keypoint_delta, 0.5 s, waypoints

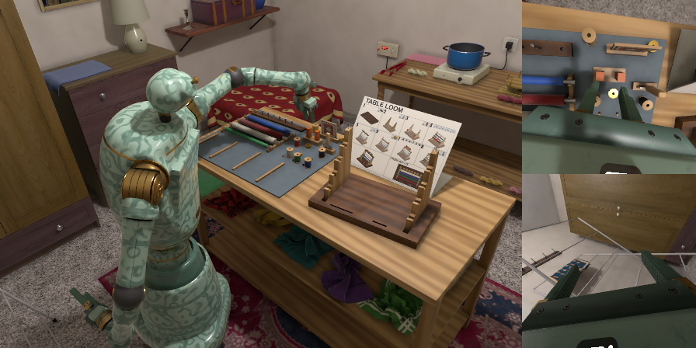R -717 1100 930, -75 -40 53, -8 85 52, 110. L 169 847 1687, 21 96 15, 59 0 -80, 36. Base. Camera 1767, -4 56 83, 100 7 0

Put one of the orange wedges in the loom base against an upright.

R500500500 L503532525491504501481504493 B500500500
